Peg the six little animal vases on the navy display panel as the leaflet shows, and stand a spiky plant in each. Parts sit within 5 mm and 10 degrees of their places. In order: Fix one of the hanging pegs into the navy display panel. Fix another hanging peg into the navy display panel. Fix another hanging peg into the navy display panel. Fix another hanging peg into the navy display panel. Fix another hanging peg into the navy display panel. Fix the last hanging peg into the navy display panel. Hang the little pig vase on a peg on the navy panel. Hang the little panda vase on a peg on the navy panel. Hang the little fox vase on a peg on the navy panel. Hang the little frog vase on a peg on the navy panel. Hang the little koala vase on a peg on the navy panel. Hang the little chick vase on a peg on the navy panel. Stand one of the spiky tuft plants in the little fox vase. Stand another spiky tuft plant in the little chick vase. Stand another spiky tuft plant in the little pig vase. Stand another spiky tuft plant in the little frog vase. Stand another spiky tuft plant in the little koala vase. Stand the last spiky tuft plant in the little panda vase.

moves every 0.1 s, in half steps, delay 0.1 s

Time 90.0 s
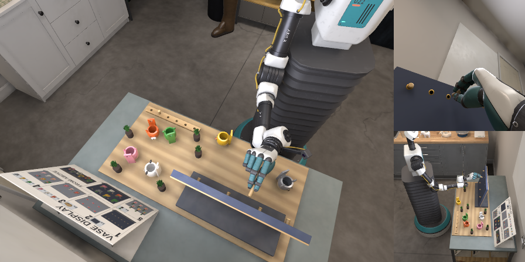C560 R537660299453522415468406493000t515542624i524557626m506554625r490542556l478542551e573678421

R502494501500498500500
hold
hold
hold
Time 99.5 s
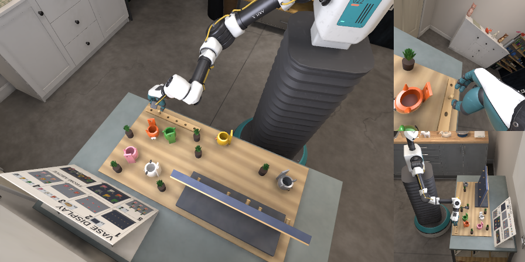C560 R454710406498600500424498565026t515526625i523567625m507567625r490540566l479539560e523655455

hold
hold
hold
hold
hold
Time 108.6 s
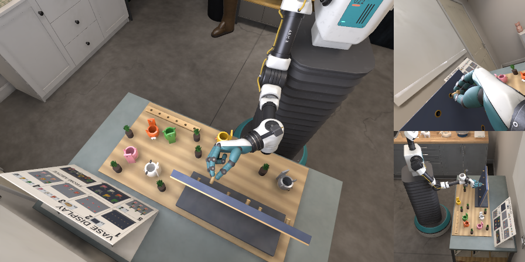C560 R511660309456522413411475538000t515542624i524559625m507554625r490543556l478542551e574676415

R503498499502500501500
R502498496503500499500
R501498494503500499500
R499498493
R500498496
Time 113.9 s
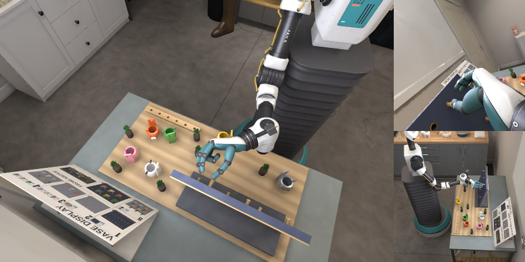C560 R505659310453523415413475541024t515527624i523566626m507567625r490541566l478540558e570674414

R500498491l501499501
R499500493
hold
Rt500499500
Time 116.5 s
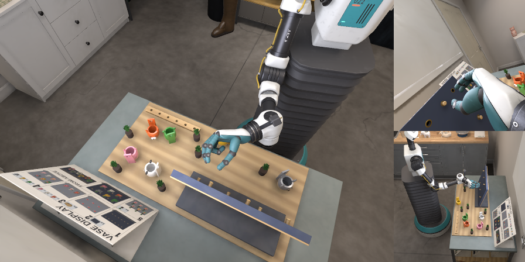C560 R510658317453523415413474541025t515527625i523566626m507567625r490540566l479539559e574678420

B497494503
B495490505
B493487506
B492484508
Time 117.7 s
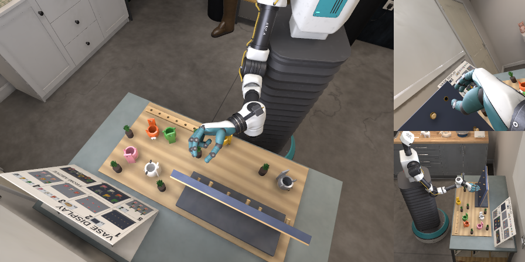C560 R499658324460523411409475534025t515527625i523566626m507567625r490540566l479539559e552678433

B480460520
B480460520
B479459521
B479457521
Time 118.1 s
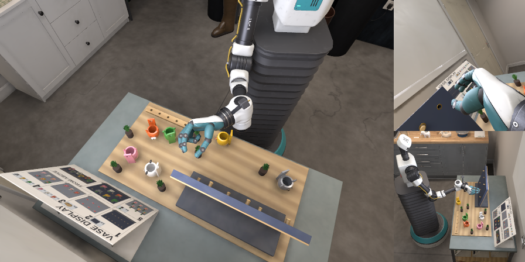C560 R491658328466523409408475528025t515527625i523566626m507567625r490540566l479539559e537678440

B479456522
B478455522
B478455522
B478455522
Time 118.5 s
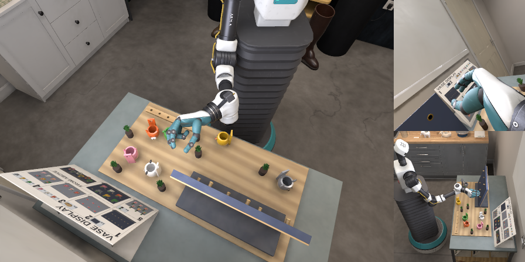C560 R483658331471523407406474523025t515527625i523566626m507567625r490540566l479539559e525678445

B478456522
B478456522
B479458522
B479458521
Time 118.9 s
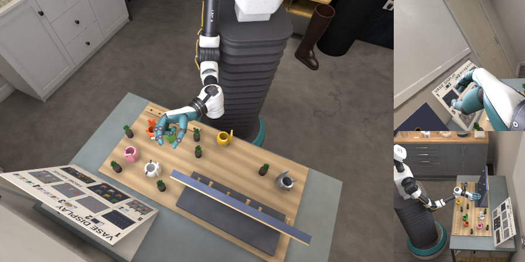C560 R473658335478523405405474516025t515527625i523566626m507567625r490540566l479539559e504678451

B480459520
B481461520
B481463519
B482465517
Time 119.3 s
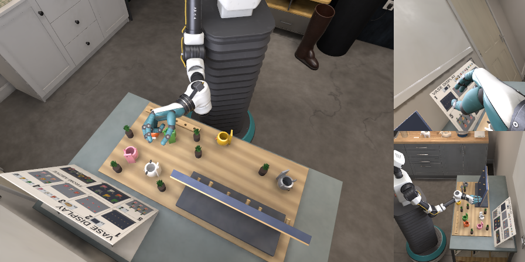C560 R465658336483523404404475511025t515527625i523566626m507567625r490540566l479539559e492678454

B484468516
B486471515
B486473514
B487475512
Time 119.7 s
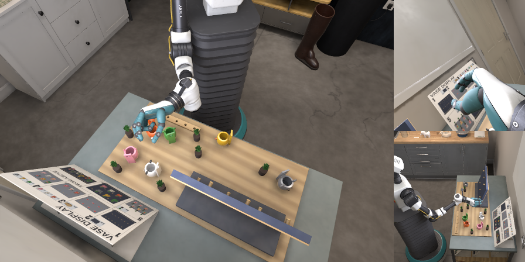C560 R458658338488523403403475506025t515527625i523566626m507567625r490540566l479539559e480678457

B489478511
B491481509
B492485508
B494489506
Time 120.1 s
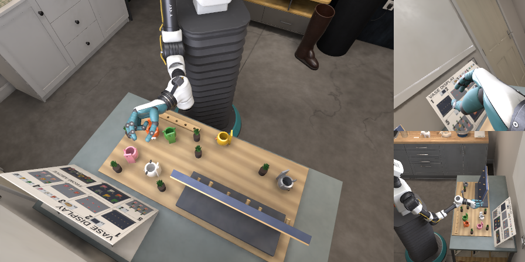C560 R453658339491523403403475503025t515527625i523566626m507567625r490540566l479539559e471678459

B496492504
B498495502
hold
hold
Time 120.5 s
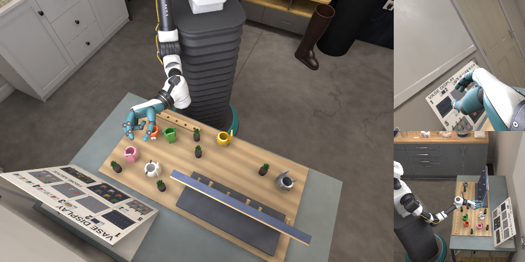C560 R452658339493523403403474501025t515527625i523566626m507567625r490540566l479539559e467678459

hold
hold
hold
R498496504505492509500t500493500i500508500m500507500
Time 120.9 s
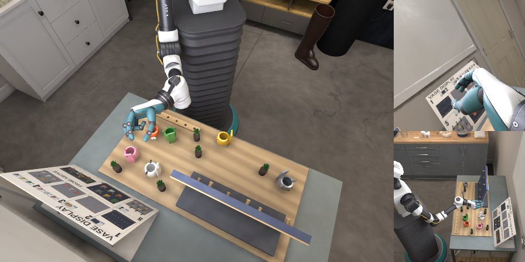C560 R452658339492523403403474501025t515527625i523566626m507567625r490540566l479539559e467678459

R498496504510484516500t500481500i500520500m500519500
R498498504514478522500t500471500i500529500m500524501
R498498505515476524500t500477499m500522500
R496500505514476526500
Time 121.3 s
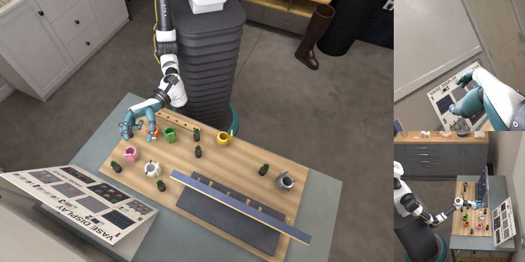C560 R451659339501531405408464488072t515503626i523592626m507589626r490540566l479539559e461679462

R498500505514476526500
R498500504514476526500
R498502505514476526500
R498504505513476525500
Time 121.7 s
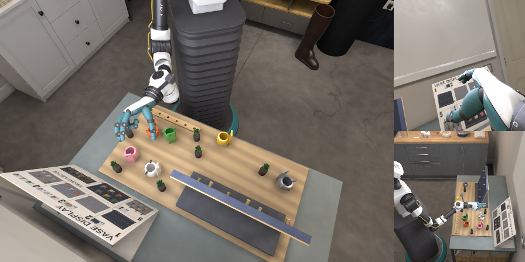C560 R451660340510542410420450468086t515496624i523597626m507597625r490540566l479539559e453679466

R498504505513476525500
R498504505512476527500
R497506507512476527500
R499510508510476526500
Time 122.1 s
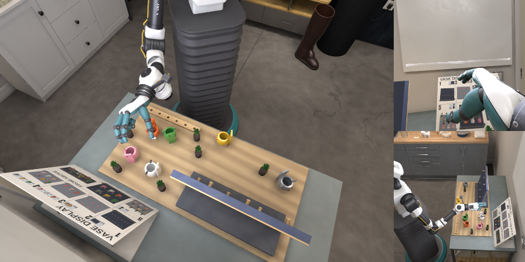C560 R450662341516553417438440450086t515496624i523597626m507597625r490540566l479539559e445679468

R499510508509476528500
R497512507509476528500
R497512507509474528500
R497514507509476528500
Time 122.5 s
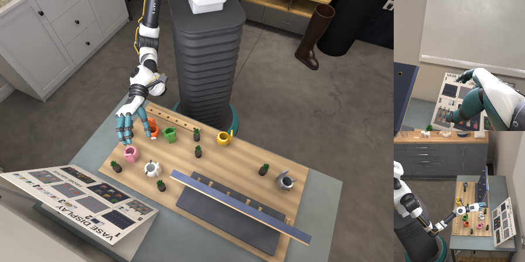C560 R449666342519562424461434436086t515496624i523597626m507597625r490540566l479539559e438677470

R496516509507476529500
R496518509507476529500
R496518509507474529500
R496520509505474528500
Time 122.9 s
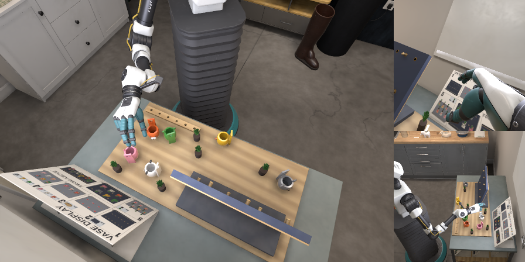C560 R448670344519569430483432429086t515496624i523597626m507597625r490540566l479539559e432675471

R495522511505474528500
R495522511505476528500
R495520511505474528500
R495522511505474528500
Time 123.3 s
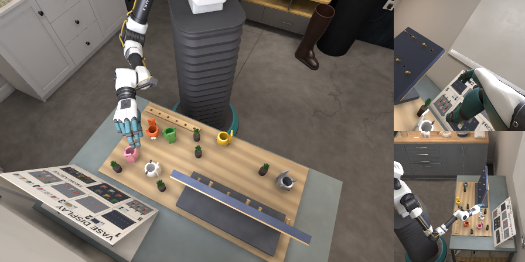C560 R447676346516576437514435426086t515496624i523597626m507597625r490540566l479539559e423670472

R495522511503474528500
R494524513503474528500
R493524515503474528500
R492524514503474528500
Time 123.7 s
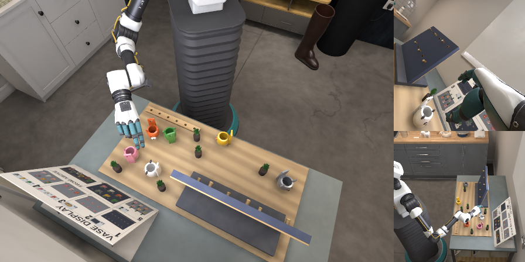C560 R445681349511580441541442429086t515496624i523597626m507597625r490540566l479539559e416665472

R492526514503472528500
R491524516501472527500
R488524517501472527500
R487524518501472527500
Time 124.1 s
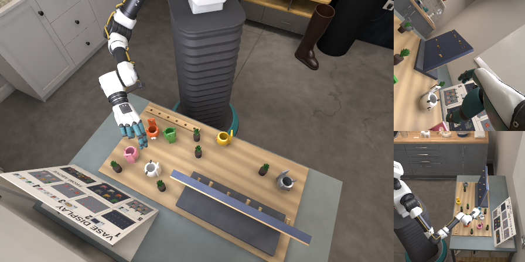C560 R442687352507582444564453439086t515496624i523597626m507597625r490540566l479539559e410660471

R487524518499470526500
R485524518500470524500
R483524519498470523500
R482522520498470523500
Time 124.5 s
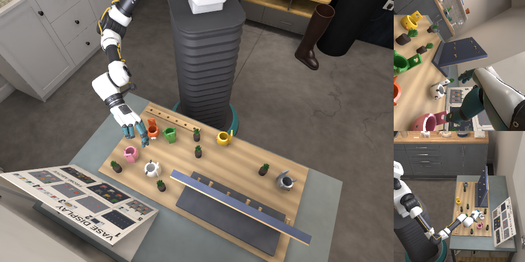C560 R439692355503583445581465453086t515496624i523597626m507597625r490540566l479539559e407656470

R481522522498468523500
R479522521499468522500
R477522522497468521500
R479520523497468521500
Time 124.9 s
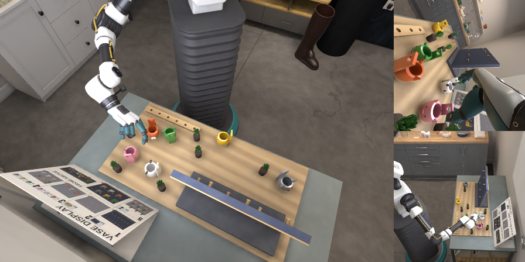C560 R435698359502583444594479473086t515496624i523597626m507597625r490540566l479539559e404652469

R476518524495466520500
R477518522496466518500
R478516521496468518500
R483516512496474514500
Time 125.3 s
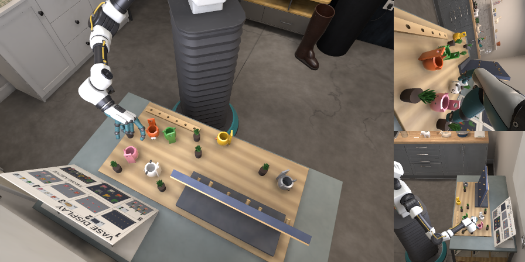C560 R429703364505581442600494500086t515496624i523597626m507597625r490540566l479539559e402649468

R489516504498480510500
R497510501
R502502501
hold
